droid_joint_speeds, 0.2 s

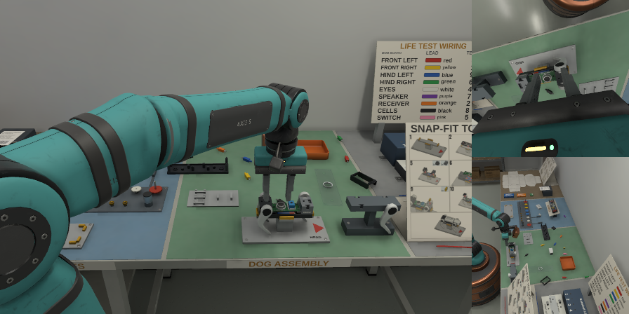R joints 20 -15 117 0 78 -37, 472 -149 138, 1 0 -100, -29 96 0, 41. Camera -208 -238 616, 84 24 -48, 27 -96 0

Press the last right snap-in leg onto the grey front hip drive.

[0.40, 0.26, -0.24, -0.06, -0.10, -0.40, 0.63]
